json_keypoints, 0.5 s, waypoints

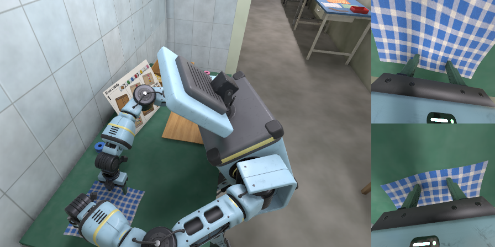R 561 6 13, 0 1 -100, -92 39 0, 65. L 633 181 13, 0 0 -100, -93 37 0, 66. Base. Camera 371 554 912, -15 -71 -68, -98 18 3
{"right": {"points": [561.5, 5.0, 133.4, 600.7, -10.6, 13.2, 522.0, 22.5, 13.6]}, "left": {"points": [632.6, 180.5, 133.3, 592.9, 196.7, 13.3, 673.0, 165.3, 13.3]}, "base": [0.0, 0.0, 0.000]}

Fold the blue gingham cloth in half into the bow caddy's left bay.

{"right": {"points": [562.0, 3.6, 129.3, 598.1, -10.3, 8.7, 523.7, 21.1, 9.9]}, "left": {"points": [633.6, 180.4, 129.2, 597.8, 195.1, 9.2, 669.7, 166.8, 9.3]}, "base": [0.0, 0.2, 0.000]}
